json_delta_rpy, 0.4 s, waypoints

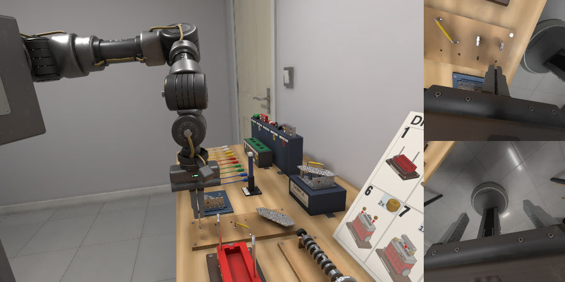R 355 -154 297, 0 0 -100, 0 -100 0, 110. L 506 217 37, 0 0 -100, -90 -44 0, 2. Base. Camera 721 -258 358, -32 91 -27, 95 31 -8

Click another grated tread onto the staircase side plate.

{"right": {"position": {"x": -0.3, "y": 0.3, "z": 0.1}}, "left": {"position": {"x": -0.4, "y": 75.0, "z": 30.9}, "grip": 0.00}, "base": {"forward": -0.1, "left": 0.0, "turn_left": 0.0}}
